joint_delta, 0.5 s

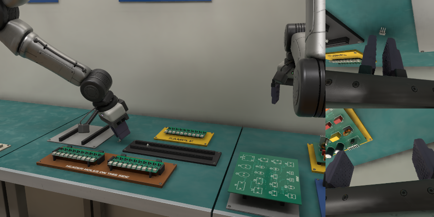R joints -31 4 -3 138 -1 -99 20, 215 -239 953, 13 -4 -99, 26 97 0, 94. L joints -19 58 -61 118 -16 -39 51, 131 250 831, 35 -25 -90, 59 81 0, 14. Torso joints 541. Base. Camera -724 -172 1186, 91 31 -28, 32 -95 0

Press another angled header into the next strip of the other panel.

L501494501488497509499500
